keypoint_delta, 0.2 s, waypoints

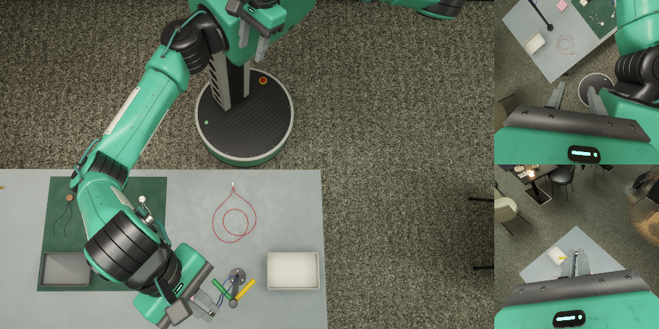R -59 600 -123, 47 71 -53, -60 -18 -78, 7. L 16 700 415, -13 93 -34, -67 17 72, 45. Camera 1325, 1 98 20, 100 -1 0

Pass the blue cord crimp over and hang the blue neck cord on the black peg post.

R524581489454533514460536526 L500500500501501500499500499
